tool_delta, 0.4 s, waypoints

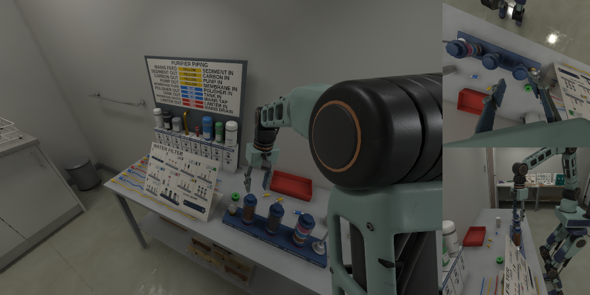R 138 474 455, 0 100 0, -98 0 -18, 58. Base. Camera 740, 0 55 84, 100 0 0

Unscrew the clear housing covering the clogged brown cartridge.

R487512526500499520500 B500500500
